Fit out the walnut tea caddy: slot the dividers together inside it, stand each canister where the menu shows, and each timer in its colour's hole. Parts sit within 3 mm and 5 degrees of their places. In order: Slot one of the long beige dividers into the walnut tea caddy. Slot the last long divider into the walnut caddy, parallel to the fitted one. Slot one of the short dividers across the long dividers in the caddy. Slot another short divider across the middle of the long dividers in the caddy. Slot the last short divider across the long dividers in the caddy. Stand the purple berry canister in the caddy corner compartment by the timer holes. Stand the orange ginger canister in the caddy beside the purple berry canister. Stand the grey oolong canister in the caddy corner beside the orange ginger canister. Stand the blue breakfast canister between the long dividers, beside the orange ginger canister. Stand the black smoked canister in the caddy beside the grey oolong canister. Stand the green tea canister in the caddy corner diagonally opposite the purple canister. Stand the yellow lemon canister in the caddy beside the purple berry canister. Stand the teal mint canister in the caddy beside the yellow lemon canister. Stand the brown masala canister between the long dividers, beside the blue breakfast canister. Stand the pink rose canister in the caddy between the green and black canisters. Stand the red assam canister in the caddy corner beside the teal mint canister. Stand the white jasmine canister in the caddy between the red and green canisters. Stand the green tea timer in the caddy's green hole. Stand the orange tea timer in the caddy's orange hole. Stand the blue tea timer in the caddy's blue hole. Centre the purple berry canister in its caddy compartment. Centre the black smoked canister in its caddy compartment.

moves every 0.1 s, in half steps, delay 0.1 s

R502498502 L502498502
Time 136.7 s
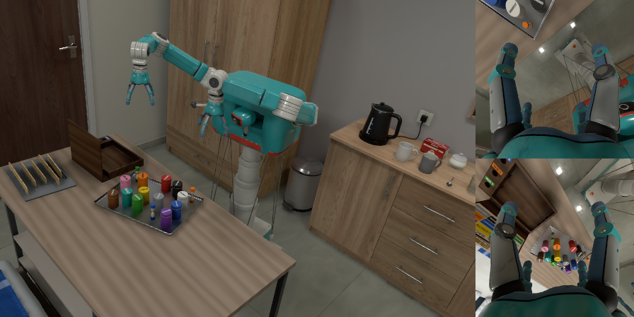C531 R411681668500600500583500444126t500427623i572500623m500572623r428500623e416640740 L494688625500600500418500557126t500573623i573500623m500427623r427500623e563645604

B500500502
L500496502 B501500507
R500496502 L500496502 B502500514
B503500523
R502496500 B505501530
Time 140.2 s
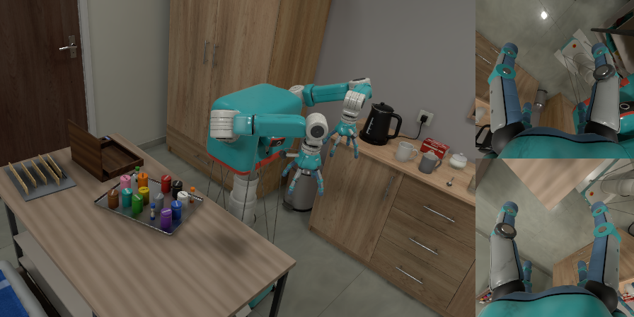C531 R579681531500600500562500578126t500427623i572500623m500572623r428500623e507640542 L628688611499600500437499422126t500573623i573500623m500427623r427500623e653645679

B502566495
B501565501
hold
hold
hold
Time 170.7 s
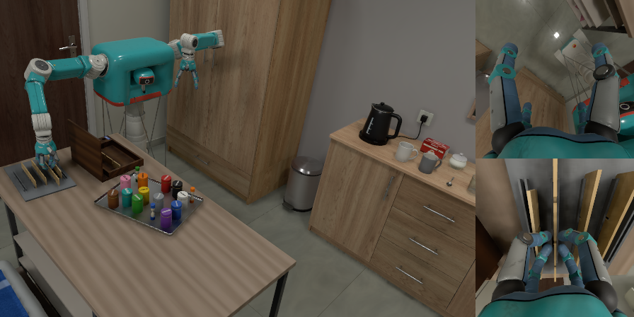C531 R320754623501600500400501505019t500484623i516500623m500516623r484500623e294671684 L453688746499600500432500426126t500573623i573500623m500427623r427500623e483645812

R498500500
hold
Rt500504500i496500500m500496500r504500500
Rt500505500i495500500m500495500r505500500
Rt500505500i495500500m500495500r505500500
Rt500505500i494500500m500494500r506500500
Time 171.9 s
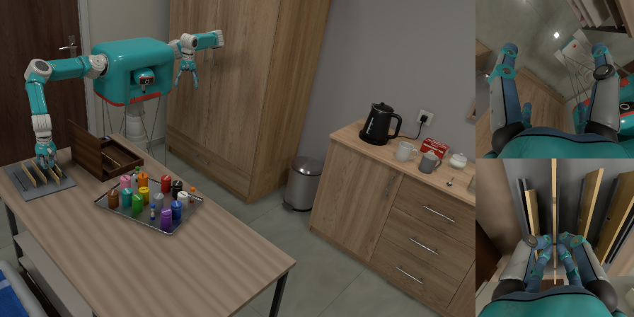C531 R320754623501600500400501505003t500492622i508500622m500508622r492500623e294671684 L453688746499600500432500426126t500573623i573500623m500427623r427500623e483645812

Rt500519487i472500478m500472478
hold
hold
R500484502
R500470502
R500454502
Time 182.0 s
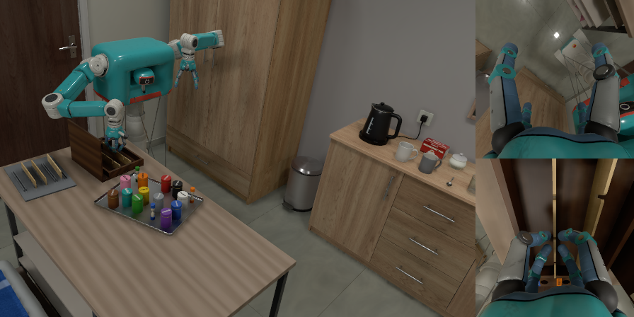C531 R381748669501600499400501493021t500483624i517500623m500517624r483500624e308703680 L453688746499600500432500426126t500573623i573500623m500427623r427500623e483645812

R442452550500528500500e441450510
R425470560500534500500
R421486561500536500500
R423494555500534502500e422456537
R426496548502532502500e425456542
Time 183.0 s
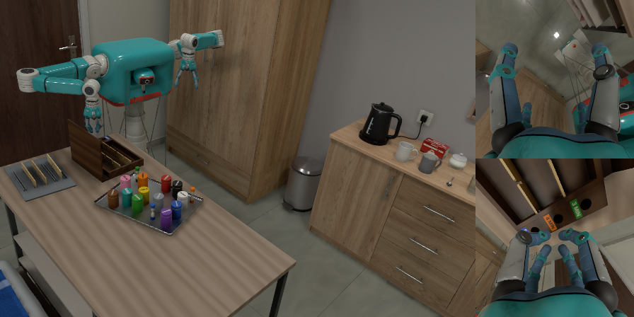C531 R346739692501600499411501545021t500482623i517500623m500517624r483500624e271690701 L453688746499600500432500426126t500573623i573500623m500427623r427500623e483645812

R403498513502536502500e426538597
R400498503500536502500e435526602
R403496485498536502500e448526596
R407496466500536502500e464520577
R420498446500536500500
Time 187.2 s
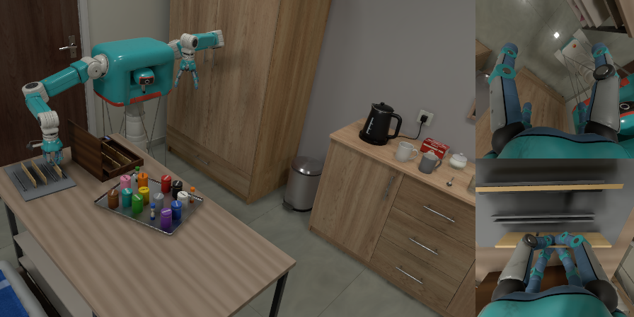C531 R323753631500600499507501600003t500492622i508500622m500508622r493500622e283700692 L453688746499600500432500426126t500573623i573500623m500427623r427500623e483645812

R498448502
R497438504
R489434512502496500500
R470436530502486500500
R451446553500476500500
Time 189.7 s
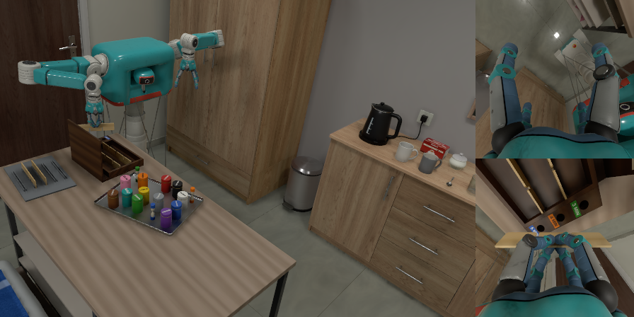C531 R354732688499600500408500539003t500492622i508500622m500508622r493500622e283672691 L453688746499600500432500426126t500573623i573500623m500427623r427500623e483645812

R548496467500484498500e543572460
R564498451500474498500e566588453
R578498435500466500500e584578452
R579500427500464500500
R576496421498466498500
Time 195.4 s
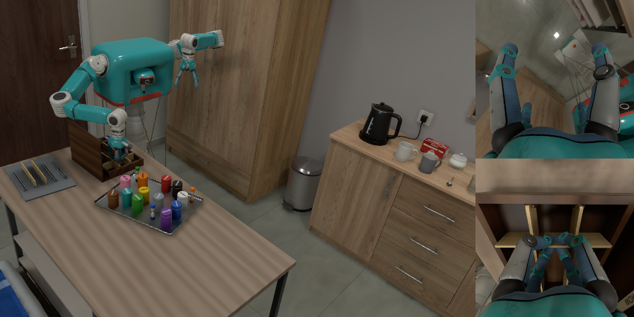C531 R388754653499600499400499490006t500490622i510500623m500509623r491500623e320703677 L453688746499600500432500426126t500573623i573500623m500427623r427500623e483645812

Rt500497499i503500499m500503499r497500499
Rt500496500i504500500m500504500r496500500
R498496500t500497500i504500500m500504500
R498484500t500498500r497500500
R498468502t500498500i504500500m500504500r496500500
R495448507500502500500t500498501i503500501
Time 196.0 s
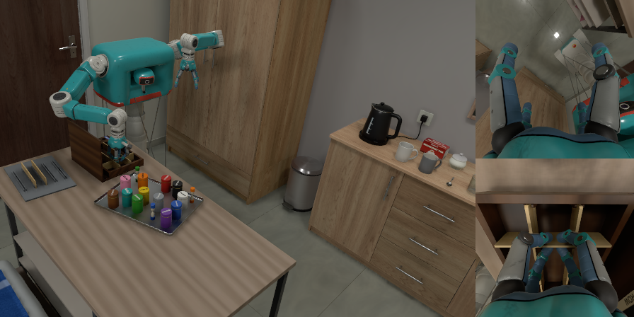C531 R388753653499600499400499490014t500486622i514500622m500513622r487500622e320702677 L453688746499600500432500426126t500573623i573500623m500427623r427500623e483645812

R486436518500508500500t500498501m500503501r497500501
R465440539500516500500t500498501
R441456560500526500500i501500500
R427474572500532500500r499500500
R422486577500534500500
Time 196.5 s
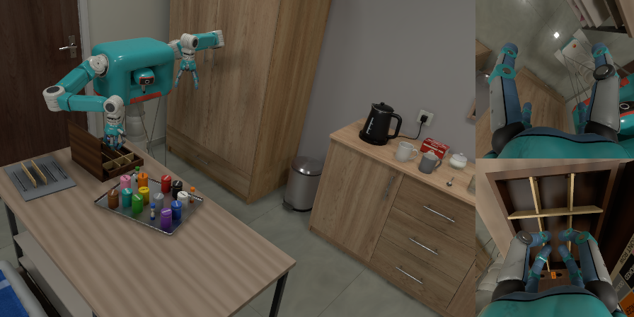C531 R379740662499600499400499505020t500483623i517500623m500517623r484500623e306694679 L453688746499600500432500426126t500573623i573500623m500427623r427500623e483645812

R421494575500534500500e413458532
R421498571500534500500e414442538
R420498565502532500500e421420545
R425496558502530500500
R440496546500524500500
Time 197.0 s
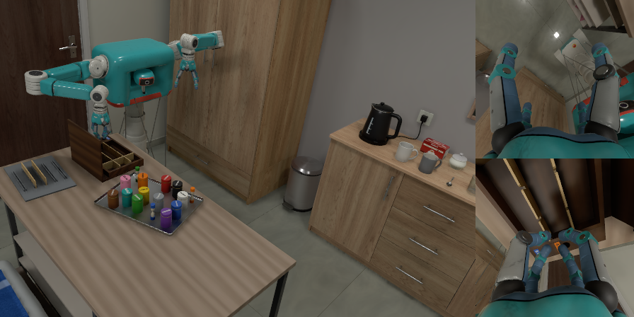C531 R358739681499600499406500535020t500483623i517500623m500517623r483500623e285674690 L453687746499600500432500426126t500573623i573500623m500427623r427500623e483645812

R456500536502516500500
R465498525502512500500
R464496521500512500500
R462496519500514500500
R458496518500514500500
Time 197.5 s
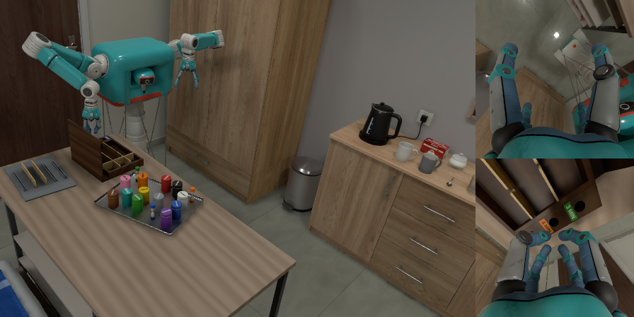C531 R347739689499600500413499549020t500483623i517500623m500517623r483500623e291640702 L453688746499600500432500426126t500573623i573500623m500427623r427500623e483645812

R456498518500514500500
R456496516500516500500
R454496518502516500500e540440543
R447498511500518500500e581424544
R427498498498524500500
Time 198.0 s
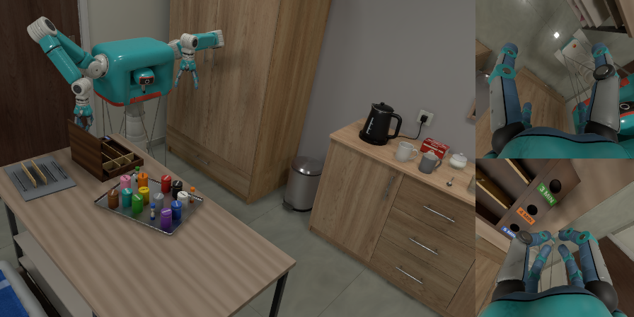C531 R335739694500600501421499561020t500483623i517500623m500517623r483500623e301624713 L453688746500600500432500426126t500573623i573500623m500427623r427500623e483645812

R410496478498530498500e464494535
R412498449500534498500e434520519
R427498425500534500500
R451498408500534502500
R468496397500534500500
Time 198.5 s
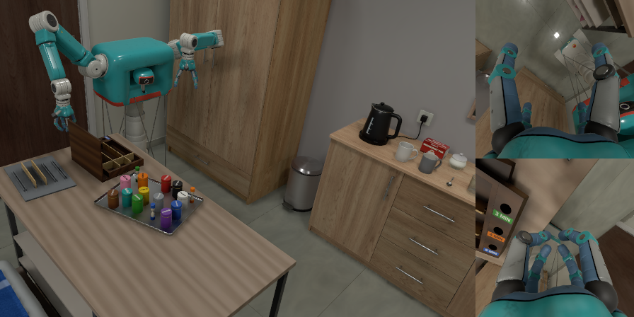C531 R315739681500600500441500581020t500483623i517500623m500517623r483500623e291627716 L453688746500600500432500426126t500573623i573500623m500427623r427500623e483645812

R478498394500534500500
R486498395500534500500
R492498394498534500500
R498498391498534500500
R500498391498534500500
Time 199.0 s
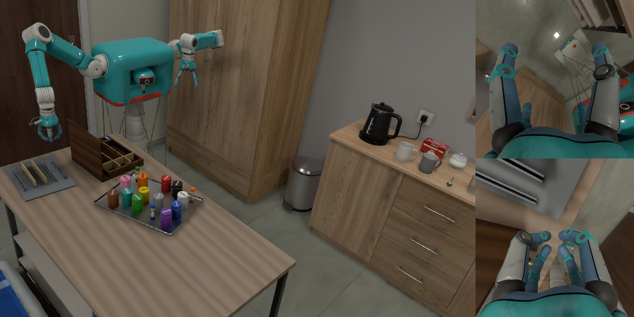C531 R311739653501600500470500595020t500483623i517500623m500517623r483500623e287642703 L453688746499600500432499426126t500573623i573500623m500427623r427500623e483645812

R504498393498534500500
R504498393498534500500
R504506395498532500500
R504520407498526500500e523628448
R505530429500516500500e543594456
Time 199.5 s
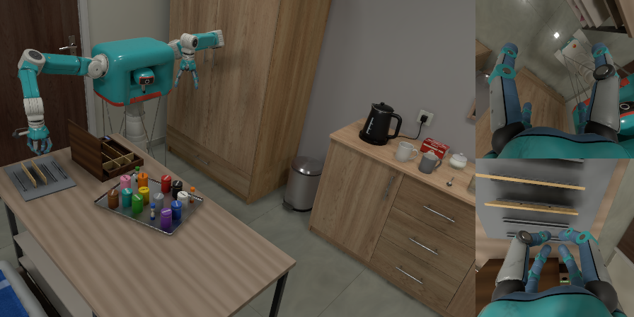C531 R312741624501600500500500600020t500483623i517500623m500517623r483500623e286674689 L453688746500600500432500426126t500573623i573500623m500427623r427500623e483645812

R505526459
R502520484498502502500
R499510496
R500504498
hold
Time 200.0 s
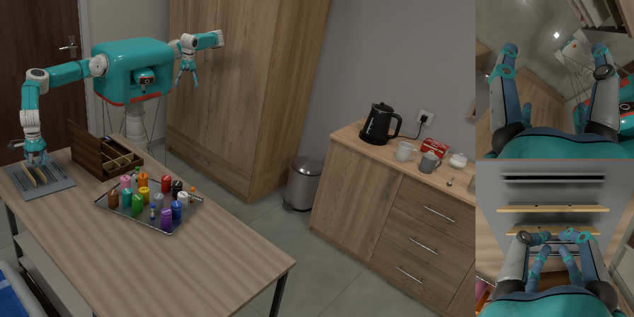C531 R313747616500600500505500600020t500483623i517500623m500517623r483500623e291682685 L453688746499600500432500426126t500573623i573500623m500427623r427500623e483645812

hold
hold
hold
hold
R498504500
R498512500
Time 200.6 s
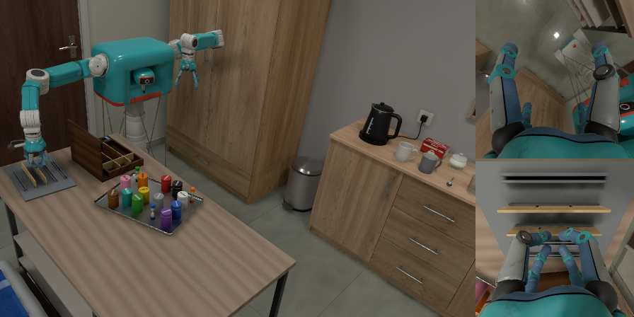C531 R313747616500600500505500600020t500483623i517500623m500517623r483500623e292682685 L453688746499600500432500426126t500573623i573500623m500427623r427500623e483645812

R498524502
R500528502t500504500i496500500m500496500r504500500
R500526500t500505500m500495500r505500500
R498518500t500505500i496500500m500495500
Rt500505500i495500500m500494500r505500500
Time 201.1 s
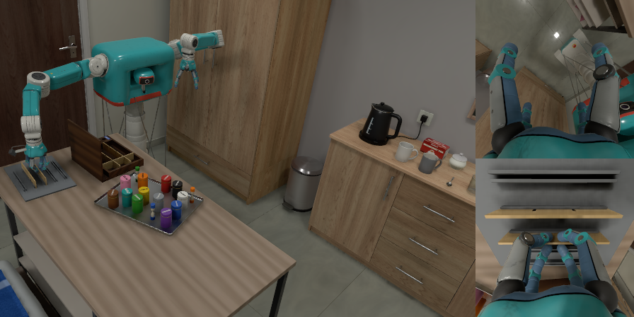C531 R313754616500600500505500600012t500488623i514500623m500513623r487500623e292686684 L453688746499600500432500426126t500573623i573500623m500427623r427500623e483645812

R498500502500500498500t500505500i495500500m500494500r505500500
Rt500505500i495500500m500494500r505500500
Rt500500499i495500500m500499499r502500500
R500496500t500506497i492500496m500490495r508500496
R500486500t500514491i481500488m500478486r520500487
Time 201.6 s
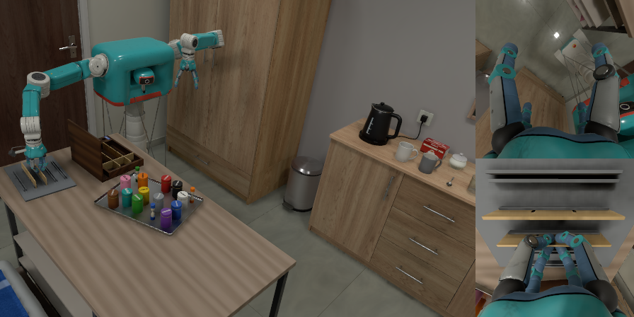C531 R313754616501600500505500600007t500490623i510500624m500510624r490500624e292686684 L453688746499600500432500426126t500573623i573500623m500427623r427500623e483645812

R500470500t500521486i473500478m500469477r529500478
R500454502t500521485i472500477m500469475r529500477
R498444502
R495436509500496500500
R490430519500492500500
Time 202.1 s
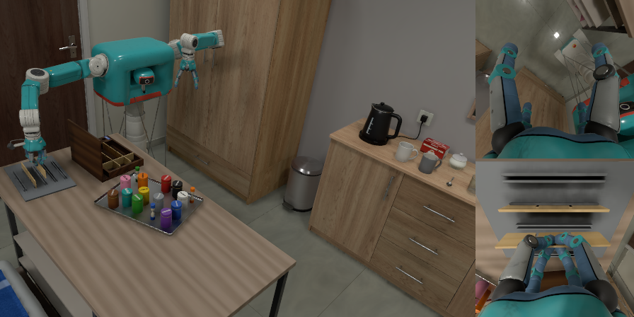C531 R312743616501600500504500600002t500492622i508500622m500508623r492500622e290679685 L453688746499600500432500426126t500573623i573500623m500427623r427500623e483645812

R476436548500484500500
R466448575500472500500
R467466597500464500500
R470484607500462500500
R472492611502464500500e521382566
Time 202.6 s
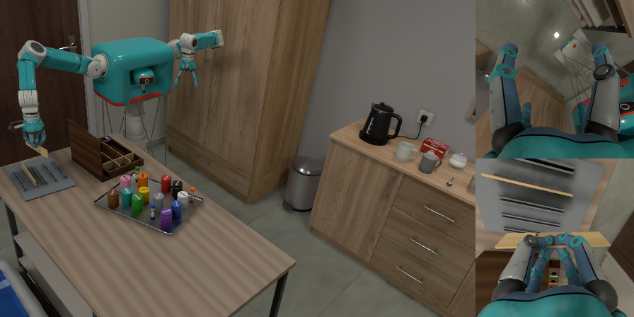C531 R305732637500600499478501598002t500492622i508500622m500508623r492500622e287646700 L453688746499600500432500426126t500573623i573500623m500427623r427500623e483645812

R477496612502464500500
R485498613502464498500
R495496616500464500500
R511496614500462500500
R525498612502462500500
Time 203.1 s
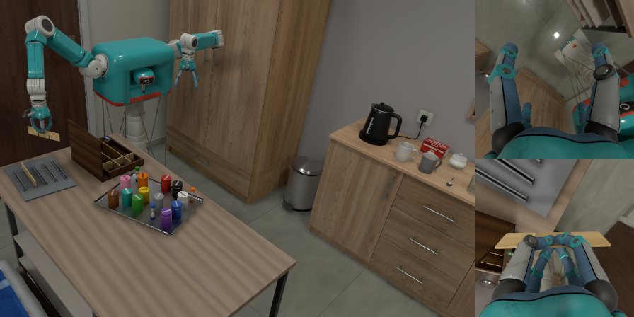C531 R303732667500600499447501585002t500492622i508500622m500508623r492500622e290627718 L453688746499600500432500426126t500573623i573500623m500427623r427500623e483645812

R538500606502464500500e489478556
R551500596502464500500e453508555
R569498581502462500500e454518534
R581498566500464500500e486510502
R578498540500470500500e519496477
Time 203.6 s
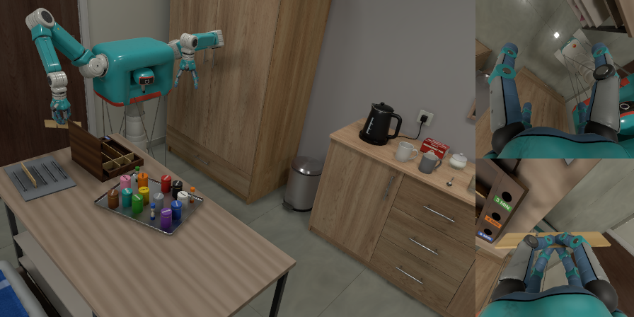C531 R318732690501600499422501562002t500492622i508500622m500508623r492500622e284626728 L453687746500600500432500426126t500573623i573500623m500427623r427500623e483645812

R569498517502476500500e554478467
R559500506502480500500e568474463
R563500504500478500500e553488461
R582498493500472498500e525518442
R598498479500468498500e510546422
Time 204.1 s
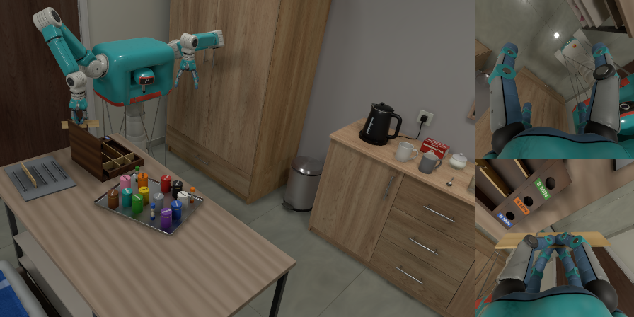C531 R337732692500600500409500542002t500492622i508500622m500508623r492500622e296623717 L453688746499600500432499426126t500573623i573500623m500427623r427500623e483645812

R594498463500466500500e507560416
R587498456500468500500e514562421
R578496453500470498500e528550436
R570496450500472498500e544532452
R568498449500472498500t500519487i472500477
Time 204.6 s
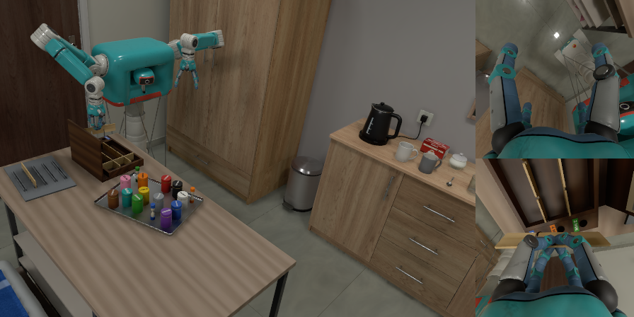C531 R359732681500600500401500516002t500492622i508500622m500508623r492500622e303637698 L453688746500600500432500426126t500573623i573500623m500427623r427500623e483645812

R573502440500468498500e576510468
R575510429500464498500e580520465
R562528435500474498500e577528470
R544542452500486498500
R525540472
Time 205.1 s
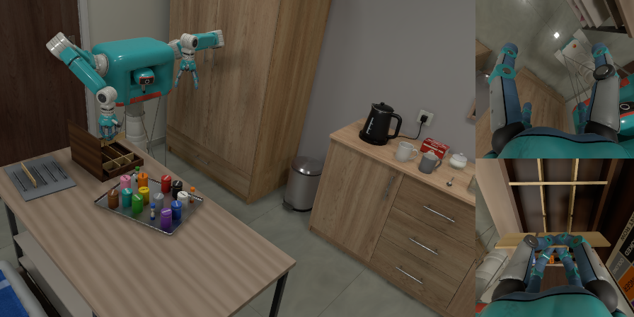C531 R376737664500600500400500492002t500492622i508500622m500508623r492500622e323642690 L453688746499600500432500426126t500573623i573500623m500427623r427500623e483645812

R509530491
R498516500
R496506503
hold
hold
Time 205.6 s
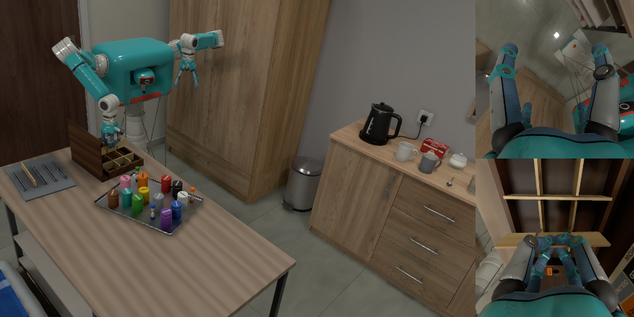C531 R377742663501600500400501491002t500492622i508500622m500508623r492500622e326644689 L453688746499600500432500426126t500573623i573500623m500427623r427500623e483645812

hold
hold
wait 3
R500486500
R500472500
R498450500
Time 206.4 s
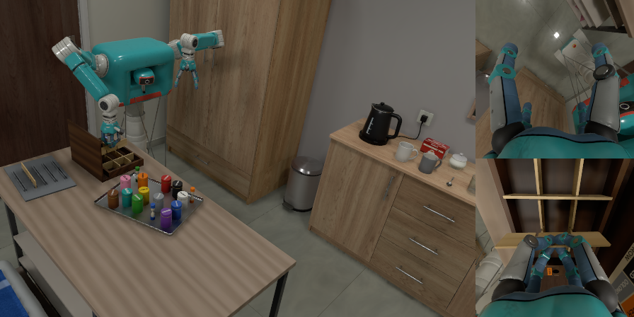C531 R377741663501600500400501491002t500492622i508500622m500508623r492500622e326643690 L453688746499600500432500426126t500573623i573500623m500427623r427500623e483645812

R498430502
R498418502
R498414502i472499476r527499478
R495414509
R490416517
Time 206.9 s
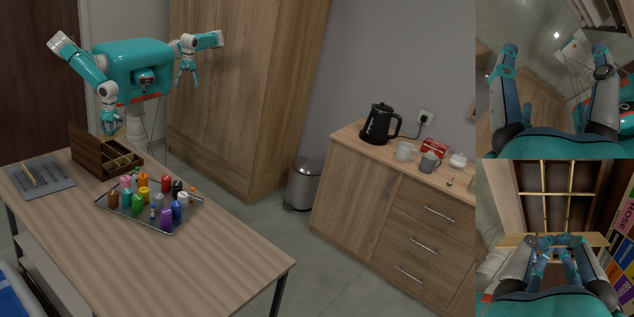C531 R377722663501600500400501491002t500492622i508500622m500508623r492500622e317637694 L453688746499600500432500426126t500573623i573500623m500427623r427500623e483645812

R487418526
R484420530
R484424530e461496513
R481432525500502500500
R469452510500508500500
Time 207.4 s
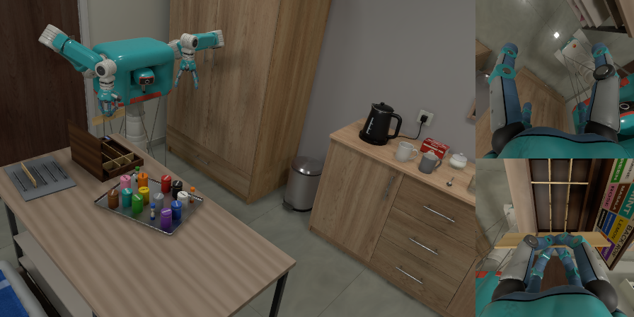C531 R374701670501600500400501491002t500492622i508500622m500508623r492500622e306635698 L453688746499600500432500426126t500573623i573500623m500427623r427500623e483645812

R455474498500514502500
R438488486500520502500
R424494478500524500500
R422498474500524500500
R428498477500522500500
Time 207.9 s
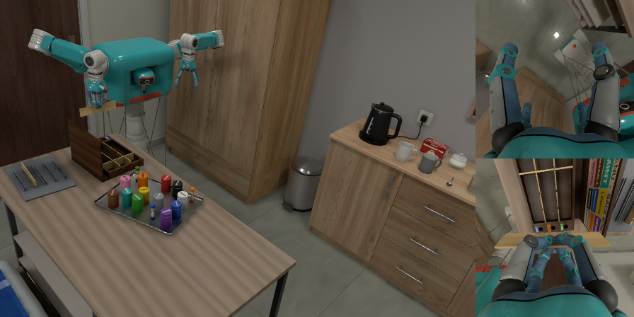C531 R359696667502600500400502508002t500492622i508500622m500508623r492500622e290647697 L453688746499600500432500426126t500573623i573500623m500427623r427500623e483645812

R448498485500518502500
R466498490500512502500
R483496496
R494498501
hold
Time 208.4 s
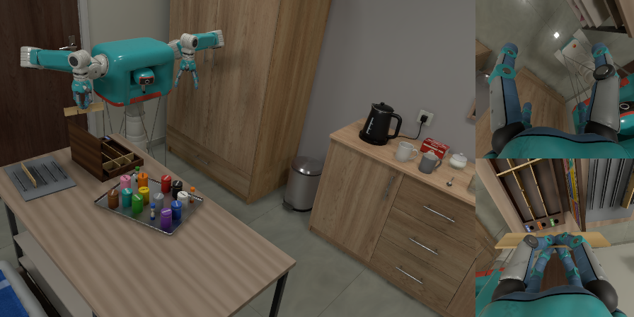C531 R349696664501600500402501519002t500492622i508500622m500508623r492500622e285659695 L453688746499600500432500426126t500573623i573500623m500427623r427500623e483645812

hold
Rt500518488i471499475m500470475r527499479
hold
hold
R498496500e499518492
Re500526488
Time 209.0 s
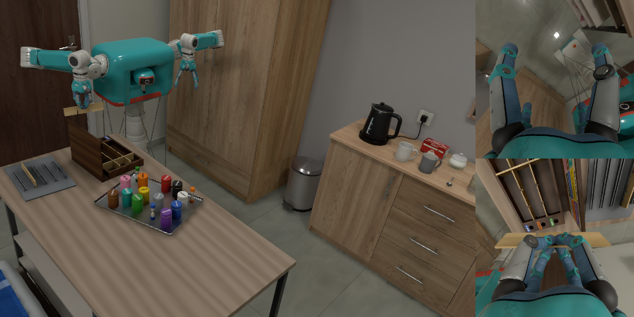C531 R348696664501600500402501519002t500492622i508500622m500508623r492500622e285660694 L453688746499600500432500426126t500573623i573500623m500427623r427500623e483645812

Re502532486
R498498500500502500500e502536486
R498498502e508538483
hold
hold
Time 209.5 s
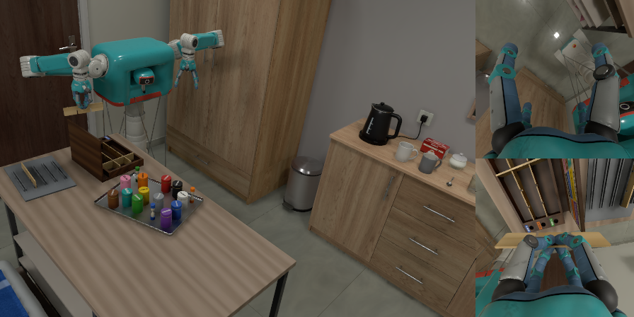C531 R349696664501600500402501519002t500492622i508500622m500508623r492500622e286668690 L453688746499600500432500426126t500573623i573500623m500427623r427500623e483645812

hold
R491504511500498500500
R485512526500494500500
R486522546500492500500
R496530563500490500500
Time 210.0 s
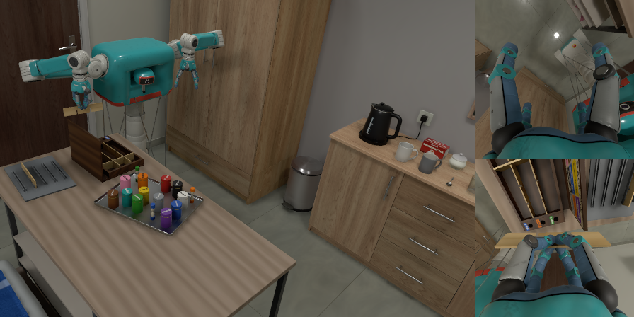C531 R347699669501600500401501516002t500492622i508500622m500508623r492500622e284675691 L453688746499600500432500426126t500573623i573500623m500427623r427500623e483645812

R527540563500488500500
R556546553500486500500e512464496
R562542526500486500500e521448491
R554538499502490500500e537494475
R552536483502492498500e551546461
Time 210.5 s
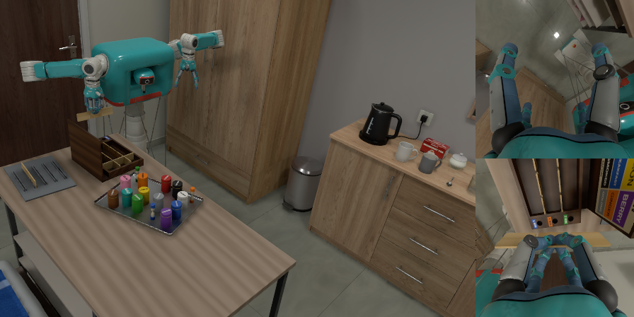C531 R358711679500600500400500505002t500492622i508500622m500508623r492500622e288673688 L453688746499600500432499426126t500573623i573500623m500427623r427500623e483645812

R559548470500490498500e559556460
R563560457500488500500e560550464
R558570450500488500500e559556472
R547578447500488500500
R532578455498492498500e529544492
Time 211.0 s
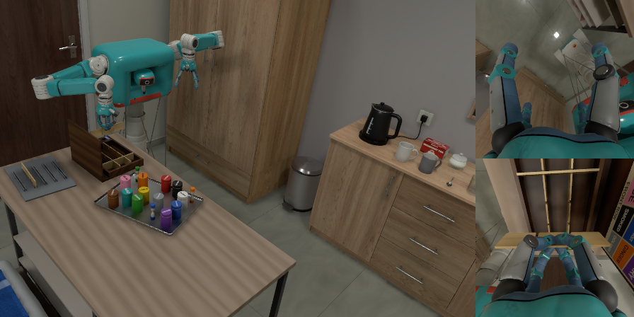C531 R374728668500600501400500494002t500492622i508500622m500508623r492500622e303688679 L453687746499600500432499426126t500573623i573500623m500427623r427500623e483645812

R522578467498494498500e520538497
R511556480i471499474r527499479e508526501
R503536494e502516502
R498518500
R498506502i471499474r527499479
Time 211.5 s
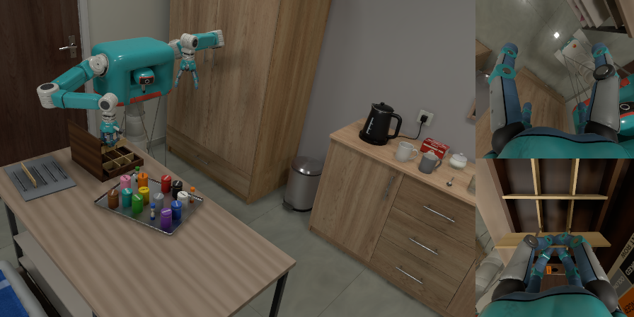C531 R377742663501600500400501491002t500492622i508500622m500508623r492500622e306695679 L453688746499600500432500426126t500573623i573500623m500427623r427500623e483645812

R500500502i471499474r527499479
Ri471499474r527499479
Ri471499474r527499479
R498496500i471499474r527499479
Ri471499474r527499479
Ri471499474r527499479
Ri471499474r527499479
Ri471499474r527499479
Ri471499474r527499479
Ri471499474r527499479
Ri471499474r527499479
R498500500500500502500i471499474r527499479
R498502498499500506500i471499474r527499479
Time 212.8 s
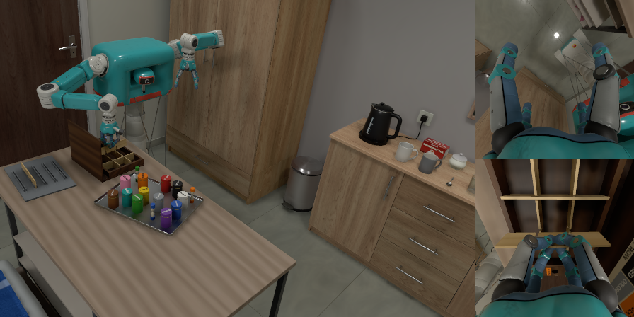C531 R377742663501600500400501492002t500492622i508500622m500508623r492500622e306695679 L453688746499600500432500426126t500573623i573500623m500427623r427500623e483645812

R498508498i471499474r527498479
R498512500i471499474r527498480
R498516502i471499474r527498480
R500518502i471499474r527498480
R500518500i471499474r527498480
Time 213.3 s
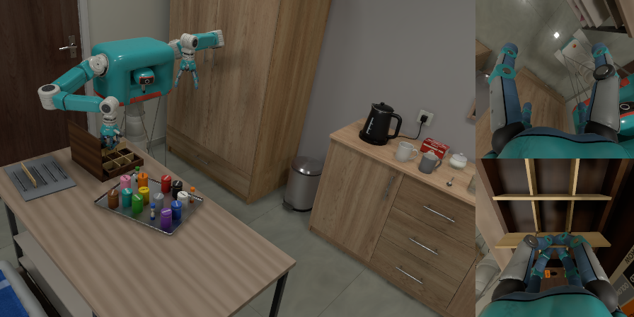C531 R377746662498600499400498492002t500492622i508500622m500508623r492500622e307697679 L453688746499600500432500426126t500573623i573500623m500427623r427500623e483645812

R498516500i471499474r527498479
Ri470499474r527498479
R498502502i470499474r527498479
Rt500518489i470499474r527498479
Ri470498474r527498479
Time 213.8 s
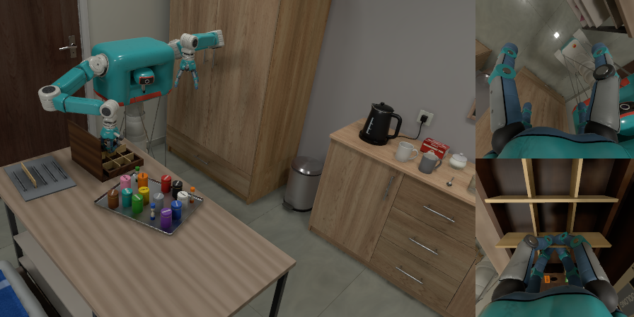C531 R377749662498600499400498492002t500492622i508500622m500508623r492500622e307698679 L453688746499600500432500426126t500573623i573500623m500427623r427500623e483645812

Ri470498474r527498479
Rt500518488i470498474r527498479
Ri470498474r527498479
Ri470498474r527498479
Ri470498474r527498479
Ri470498474r527498479
Ri470498474r527498479
R498504500i470498474r527498480
R498510500i470498474r527498480
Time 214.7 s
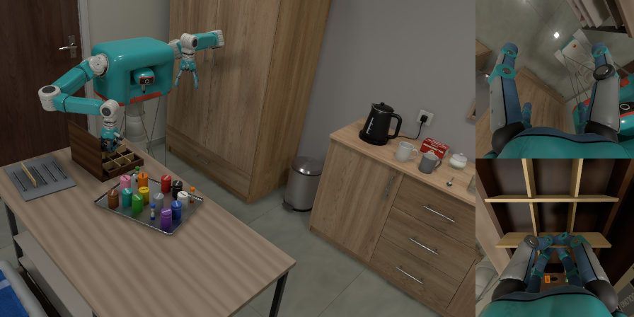C531 R377749662498600499400498492002t500492623i508500622m500508623r492500622e307698679 L453688746499600500432500426126t500573623i573500623m500427623r427500623e483645812

R498518502i470498474r527498480
R498526500i470498474r527498480
R498524500i471498474r527498479
R498516500i471498474r527498479
R498508500i471498474r527498479
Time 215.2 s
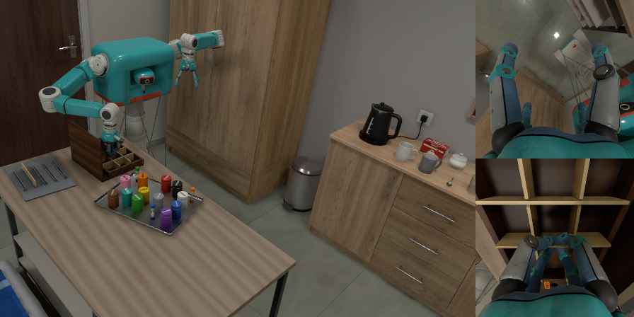C531 R377754662498600499400498491002t500492623i508500622m500508623r492500622e307700680 L453688746499600500432500426126t500573623i573500623m500427623r427500623e483645812

Ri471498474r527498479
Ri471498474r527498479
Ri471498474r527498479
Rt500515490i474498479m500473479r523498483
Rt500507496i488499493m500488493r511499494
R500498500t500499500i501500500m500501500r499500500
Rt500498500i502500500m500502500r498500500
Rt500497500i503500500m500503500r497500500
Rt500496500i503500500m500503500r497500500
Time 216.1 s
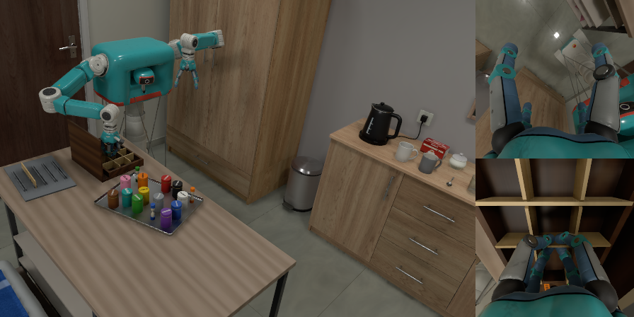C531 R377754662498600499400498492007t500490623i510500623m500510623r490500623e307700680 L453688746499600500432500426126t500573623i573500623m500427623r427500623e483645812

Rt500494500i506500500m500507500r494500500
R498488500t500494500i507500500m500507499r493500500
R498476500t500497500i504500500m500504499r497500500
R495454505500502500500t500498500m500502500r497500500
R487438512500504500500i501500501
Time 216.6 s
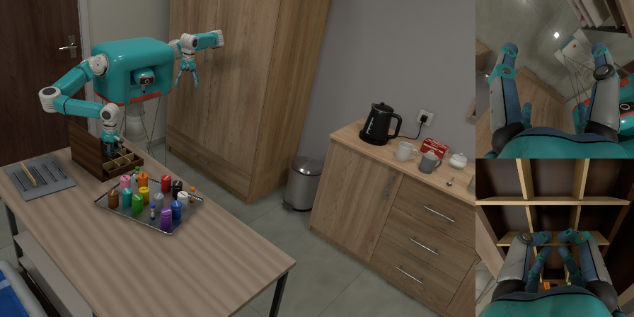C531 R377751662498600499400498492020t500484623i516500622m500516622r484500623e307698679 L453688746499600500432500426126t500573623i573500623m500427623r427500623e483645812

R468438533500514500500
R445450554500526500500
R426470568500532500500
R419484571500534500500
R427494560500530500500
